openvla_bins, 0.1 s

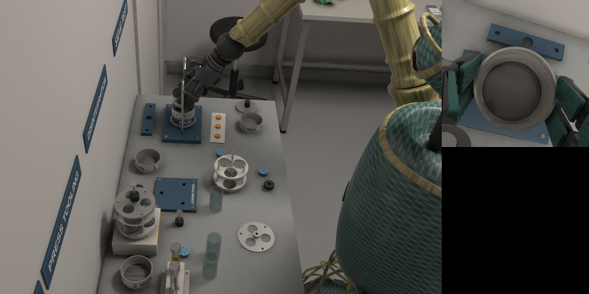R -117 -174 1550, -64 57 52, -1 -68 73, 77. Camera 1868, 7 -73 -68

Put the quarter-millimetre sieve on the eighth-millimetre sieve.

128 131 131 128 128 128 153
